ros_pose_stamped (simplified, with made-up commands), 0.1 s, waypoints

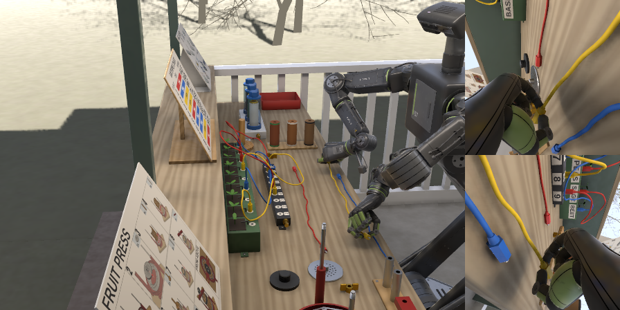R 336 -294 33, 1 -74 -67, 100 1 1, 2, tips 18 35 105, 18 59 107, 6 45 62, -10 42 56, -22 42 51. L 348 284 34, -7 73 -67, -100 -10 0, 2, tips 18 -35 105, 18 -59 107, 7 -45 63, -10 -42 56, -22 -42 50. Base. Camera 811 1560 886, -4 -92 -40, -100 5 -2
right_pose: {position: {x: 0.3361, y: -0.2944, z: 0.0327}, orientation: {x: 0.646, y: 0.646, z: -0.282, w: 0.292}}
right_gripper: {position: 0.0017}
right_thumb: {thumb_x: 0.0178, thumb_y: 0.0352, thumb_z: 0.1046}
right_index: {index_x: 0.0183, index_y: 0.0592, index_z: 0.1066}
right_middle: {middle_x: 0.0063, middle_y: 0.0445, middle_z: 0.0622}
right_ring: {ring_x: -0.0097, ring_y: 0.0417, ring_z: 0.0557}
right_little: {little_x: -0.0220, little_y: 0.0419, little_z: 0.0506}
left_pose: {position: {x: 0.3482, y: 0.2839, z: 0.0339}, orientation: {x: -0.679, y: 0.614, z: 0.298, w: 0.272}}
left_gripper: {position: 0.0020}
left_thumb: {thumb_x: 0.0178, thumb_y: -0.0348, thumb_z: 0.1051}
left_index: {index_x: 0.0183, index_y: -0.0588, index_z: 0.1069}
left_middle: {middle_x: 0.0068, middle_y: -0.0448, middle_z: 0.0625}
left_ring: {ring_x: -0.0103, ring_y: -0.0415, ring_z: 0.0562}
left_little: {little_x: -0.0218, little_y: -0.0417, little_z: 0.0504}
base: {forward: 0.0000, left: 0.0000, turn_left: 0.000}

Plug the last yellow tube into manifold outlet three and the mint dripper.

right_pose: {position: {x: 0.3440, y: -0.2938, z: 0.0427}, orientation: {x: 0.657, y: 0.658, z: -0.258, w: 0.264}}
right_gripper: {position: 0.0000}
right_thumb: {thumb_x: 0.0180, thumb_y: 0.0410, thumb_z: 0.1017}
right_index: {index_x: 0.0194, index_y: 0.0522, index_z: 0.1029}
right_middle: {middle_x: 0.0063, middle_y: 0.0446, middle_z: 0.0621}
right_ring: {ring_x: -0.0098, ring_y: 0.0430, ring_z: 0.0561}
right_little: {little_x: -0.0213, little_y: 0.0409, little_z: 0.0518}
left_pose: {position: {x: 0.3556, y: 0.2834, z: 0.0440}, orientation: {x: -0.684, y: 0.631, z: 0.270, w: 0.248}}
left_gripper: {position: 0.0000}
left_thumb: {thumb_x: 0.0179, thumb_y: -0.0414, thumb_z: 0.1020}
left_index: {index_x: 0.0196, index_y: -0.0505, index_z: 0.1022}
left_middle: {middle_x: 0.0068, middle_y: -0.0448, middle_z: 0.0624}
left_ring: {ring_x: -0.0102, ring_y: -0.0435, ring_z: 0.0553}
left_little: {little_x: -0.0214, little_y: -0.0417, little_z: 0.0501}
base: {forward: 0.0001, left: 0.0001, turn_left: 0.000}
